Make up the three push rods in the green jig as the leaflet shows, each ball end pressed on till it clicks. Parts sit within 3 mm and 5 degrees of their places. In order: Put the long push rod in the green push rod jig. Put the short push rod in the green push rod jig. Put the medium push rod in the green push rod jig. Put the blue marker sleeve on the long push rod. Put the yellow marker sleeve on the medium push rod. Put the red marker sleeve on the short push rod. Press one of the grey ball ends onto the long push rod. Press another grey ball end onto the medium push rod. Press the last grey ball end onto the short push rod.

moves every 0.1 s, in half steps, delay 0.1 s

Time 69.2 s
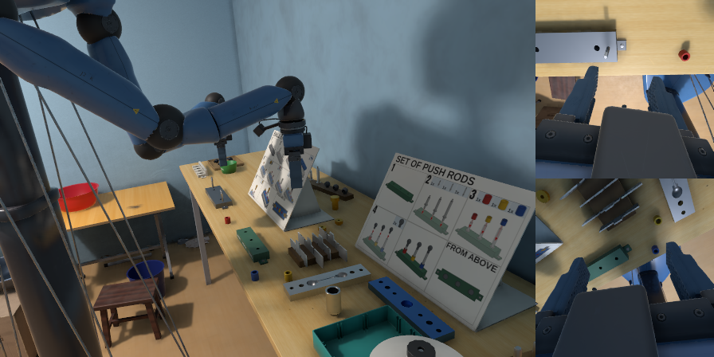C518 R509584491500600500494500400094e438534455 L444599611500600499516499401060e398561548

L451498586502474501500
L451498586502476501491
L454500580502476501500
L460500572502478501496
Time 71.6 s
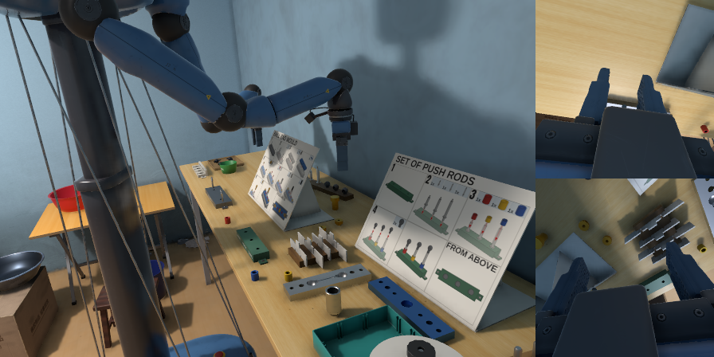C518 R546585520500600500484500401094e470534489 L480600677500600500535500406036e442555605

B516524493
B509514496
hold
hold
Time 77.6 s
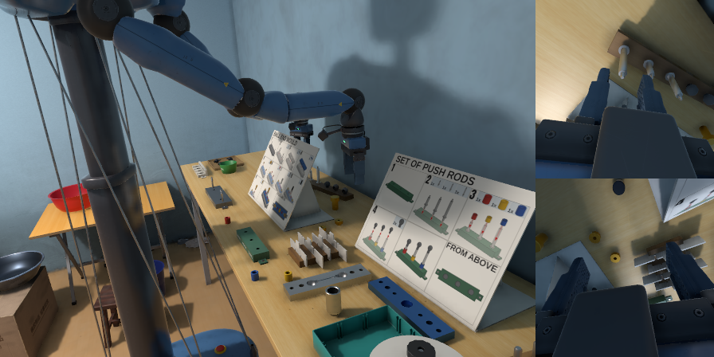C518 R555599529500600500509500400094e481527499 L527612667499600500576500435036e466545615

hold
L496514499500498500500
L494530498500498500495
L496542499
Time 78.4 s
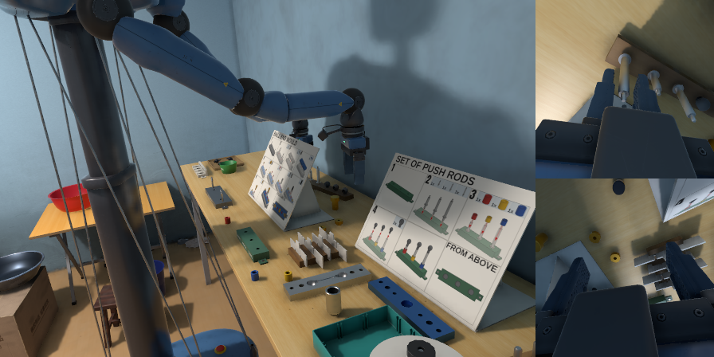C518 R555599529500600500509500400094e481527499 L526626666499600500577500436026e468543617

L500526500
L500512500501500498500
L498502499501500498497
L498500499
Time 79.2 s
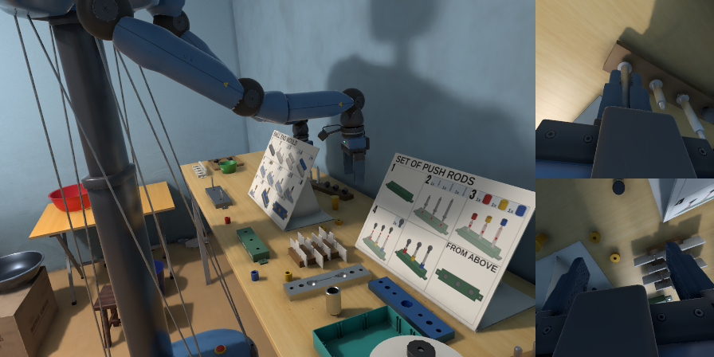C518 R555599529500600500509500400094e481527499 L526631666500600500577500436011e470540619

hold
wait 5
L498498499
hold
hold
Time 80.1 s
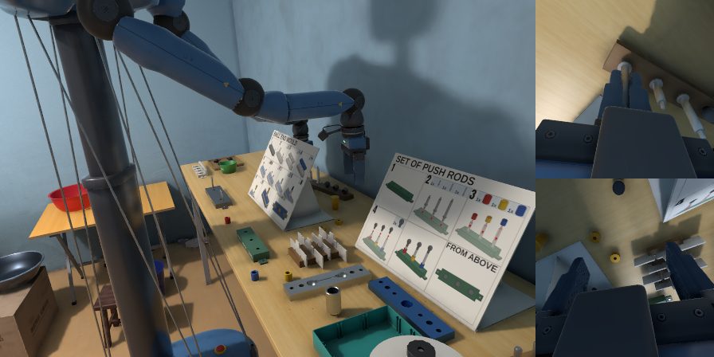C518 R555599529500600500509500400094e481527499 L526631666500600500577500436011e470541618

R486500486500502500500 L500478500
R472500467500504500500 L500454500
R452500447500506500500 L498426499
R439498432500508500500 L497406497
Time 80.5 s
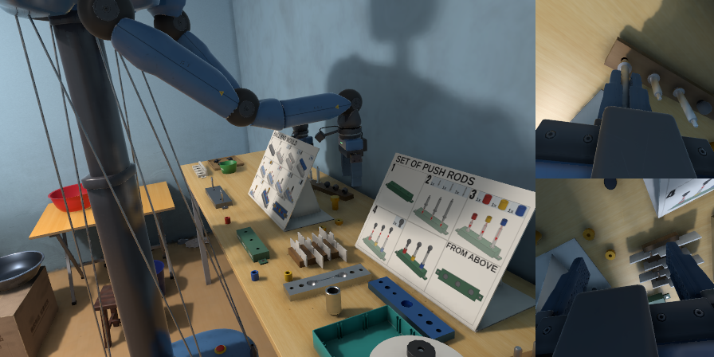C518 R551599524500600500507500400094e478533497 L526624666500600500577500436011e468543617

R432500423500510500500 L501398487
R431502421500510500500 L507404473
R431502421499510502500 L514430448
R431502421499510502500 L522456423
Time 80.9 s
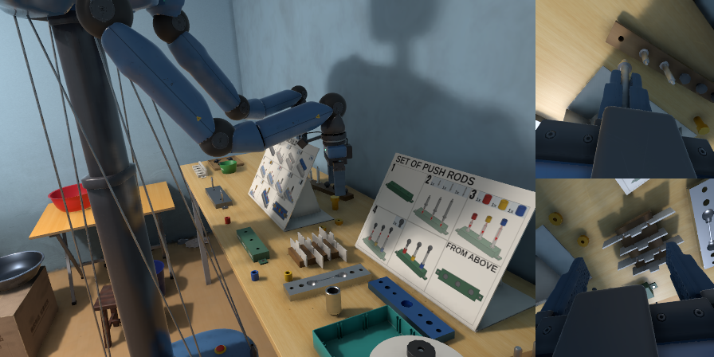C518 R536599507501600501500501400094e462549486 L527603662501600501577500436011e464547613

R432502421499510502500 L526480403
R431502421499510502500 L528492397
R429500418499510502500 L527498395
R431500421499510502500 L527498395
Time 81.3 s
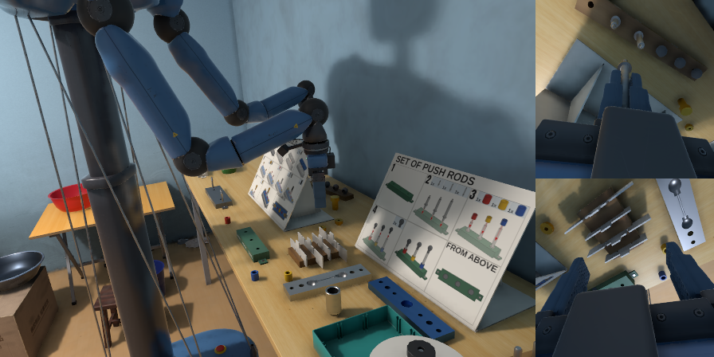C518 R520599487500600501491501400094e442559476 L534599638500600501577501436011e464551601

R431502421497510501500 L529500395
R431502421497510501500 L529500395
R430500422499510502500 L529500395
R431500421500510500500 L529498395
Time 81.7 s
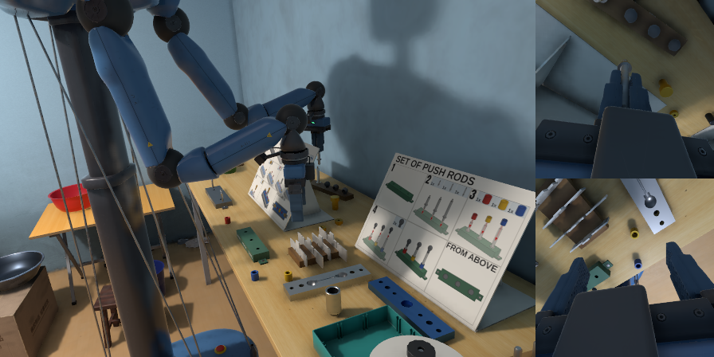C518 R505599469500600500484500401094e428563472 L541599614500600501577501436011e465553592

R431502421500510500500 L528498397
R431502421499510502500 L528498397
R431500421497510501500 L527500395
R432500421497510501500 L527500395
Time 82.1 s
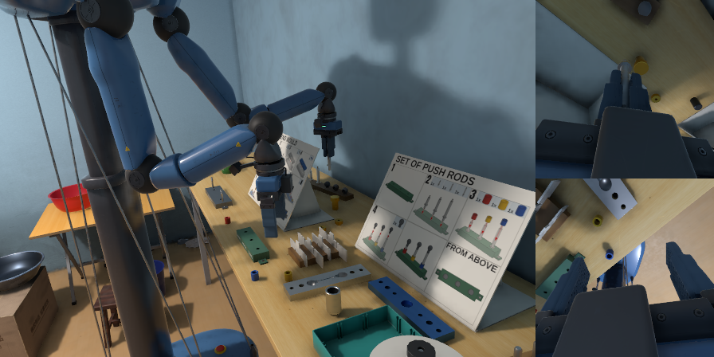C518 R491599454500600501477501403094e418564471 L547599594500600501577501436011e468552586

R436500427499510502500 L529498395
R442500434499508502500 L529498395
R458502449497506501500 L525498396
R473502465497504501500 L518498395
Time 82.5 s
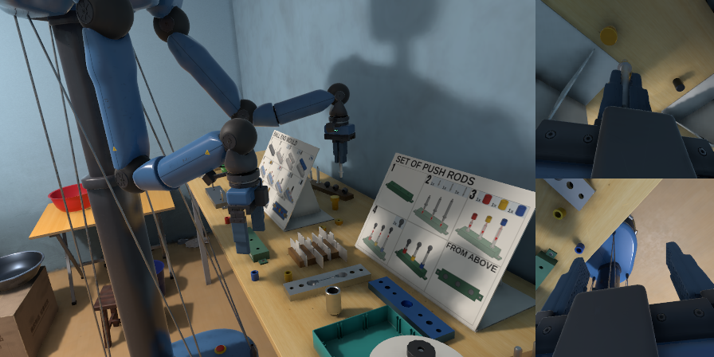C518 R478599439500600501471501404094e411564474 L554599571500600501577501436011e474549577

R485500483 L501498395
L478500399498502499500
L453498408
R500500500 L431498421
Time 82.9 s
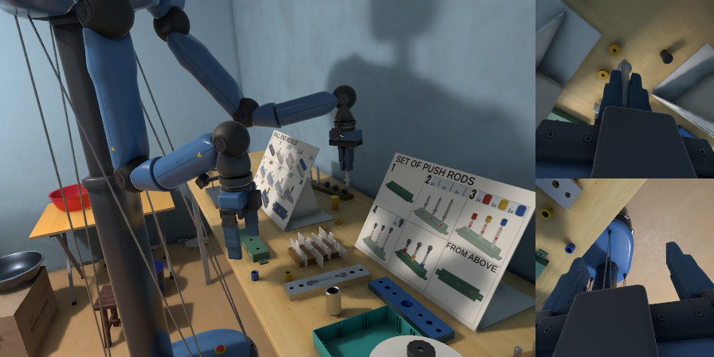C518 R476599435500600500470500405094e410564474 L552599548500600500576500435011e476547568

L416500436
L407500448
L403500452
L400500454
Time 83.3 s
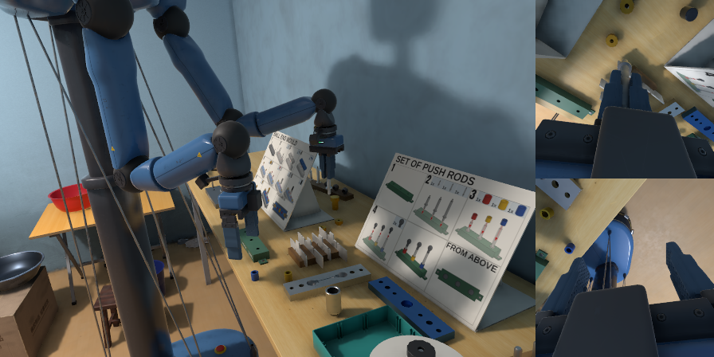C518 R476600435500600500470500405094e410564474 L533599533501600500576499435011e463554564

L401500456
L402500454
L402500454
L399500455
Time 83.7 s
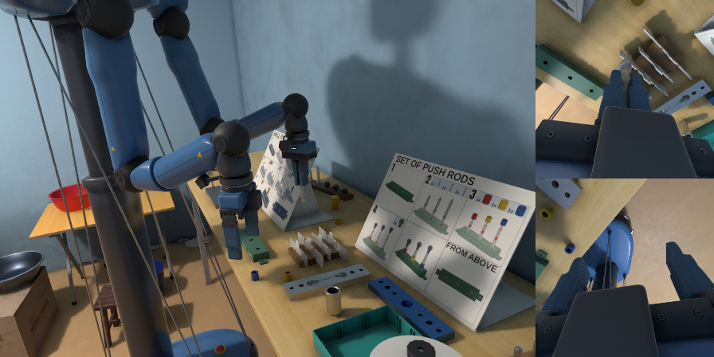C518 R476600435500600500470500405094e410564474 L512598522501600500576499435011e448559565

L399500455
L402502454
L408510457
L414522461
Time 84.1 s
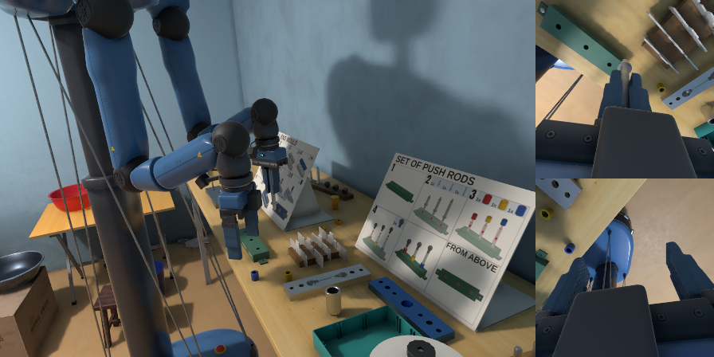C518 R476600435500600500470500405094e410564474 L490599512501600500576499435011e437562567

L433544469
L453564477
L475574488
L491574496
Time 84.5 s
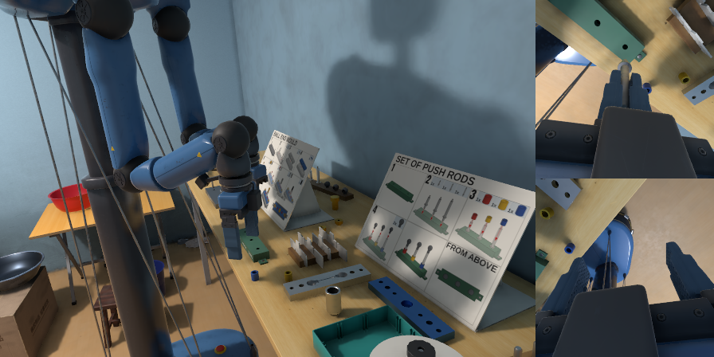C518 R476600435500600500470500405094e410564474 L476612505500600500576500435011e430563570

L500558500
L502540501
L500520500
L500506500
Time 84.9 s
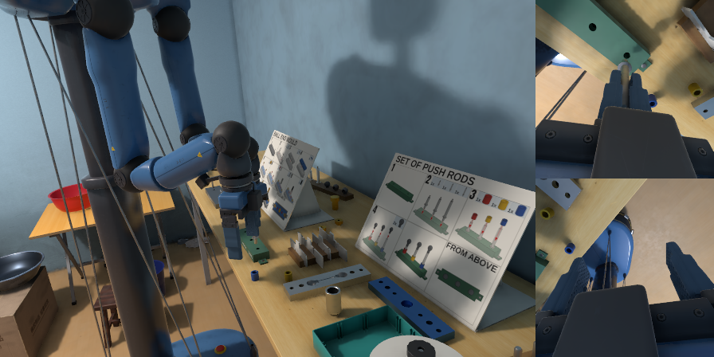C518 R476600435500600500470500405094e410564474 L476622506500600500576500435011e430563571

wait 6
L500498500
hold
hold
hold
L504508500
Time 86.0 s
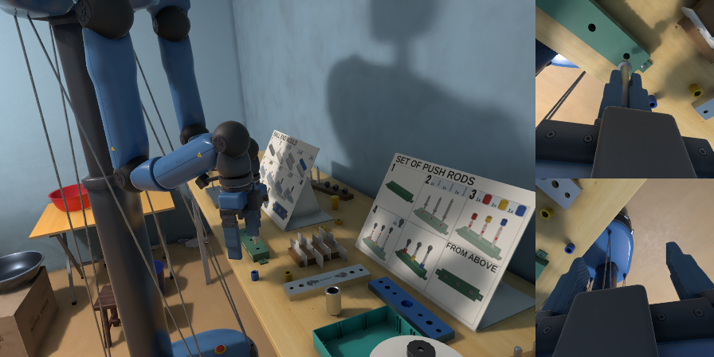C518 R476600435500600500470500405094e410564474 L476622505500600500576500435011e430563571

L506518500
L504522501
L502520501
L502518501
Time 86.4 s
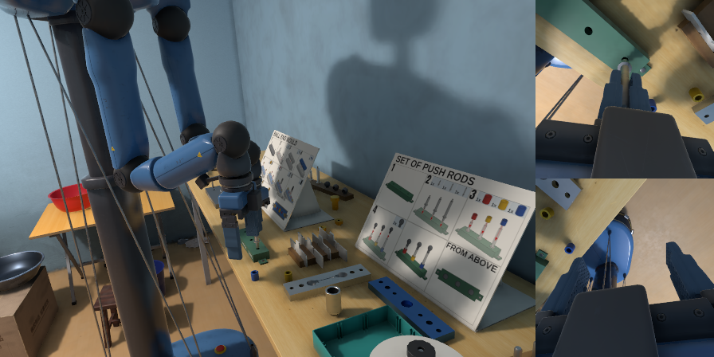C518 R476600435500600500470500405094e410564474 L477625505500600500576500435011e430563570

L500518500
L500518500
L500516500
hold
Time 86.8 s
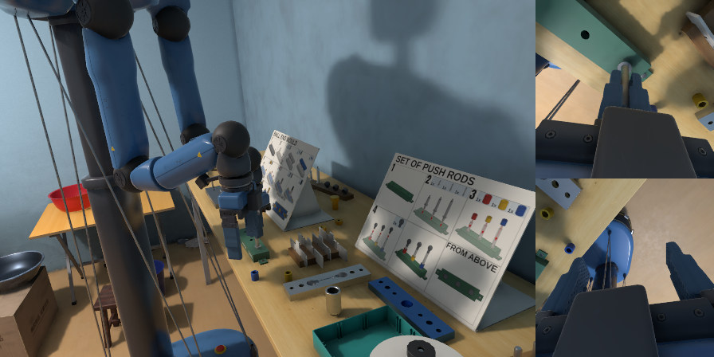C518 R476600435500600500470500405094e410564474 L477629506500600500576500435011e431563570

L500502500
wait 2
L500502500500498500525
hold
L500502500500500500500
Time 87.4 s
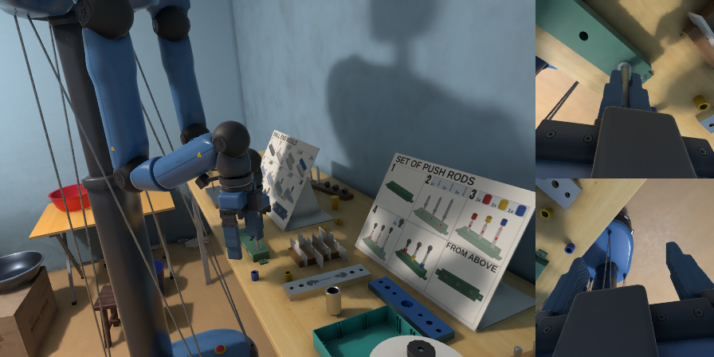C518 R476600435500600500470500405094e410564474 L477630505500600500577500436011e431563570

hold
hold
hold
L499488502
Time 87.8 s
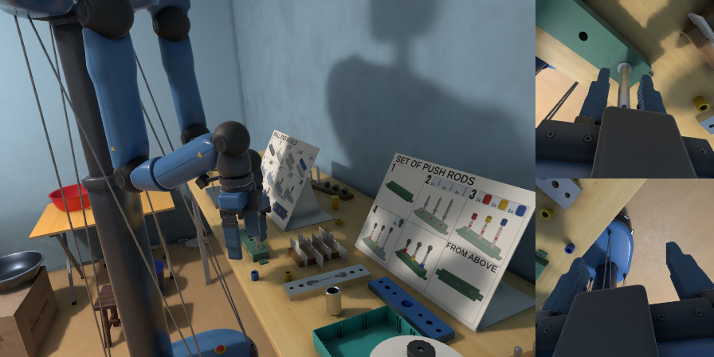C518 R476600435500600500470500405094e410564474 L477631505500600500576500435036e431563570

L499470502
L500452500
L500440500
L500428500
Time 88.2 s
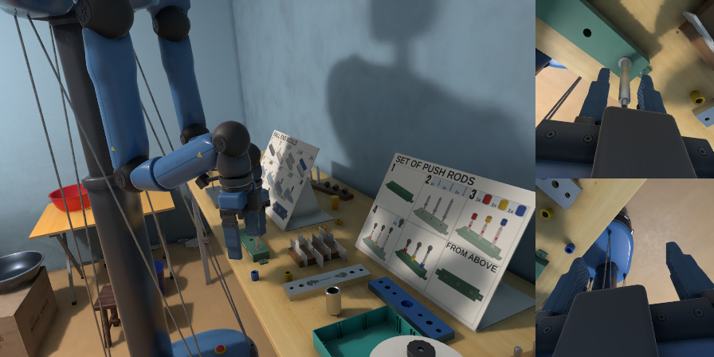C518 R476600435500600500470500405094e410564474 L477625506500600500576500436036e430563571

L500414500
L511414504
L528426511
L549448522
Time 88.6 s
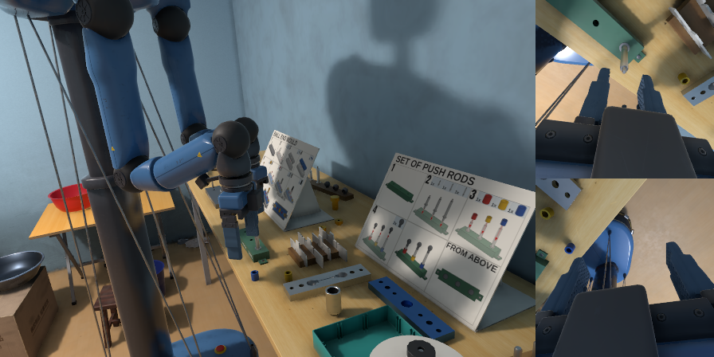C518 R476600435500600500470500405094e410564474 L478607506500600499576499436036e431563570

L575472534
L591490543
L596498545
L597500548
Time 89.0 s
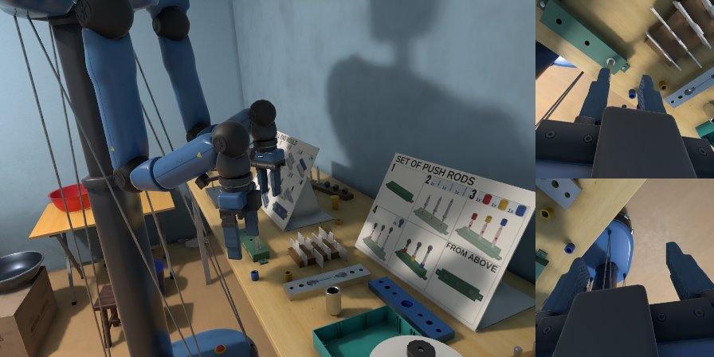C518 R476600435500600500470500405094e410564474 L493599513500600499576500436036e437562567

L598500546
L596500545
L596500545
L598498546
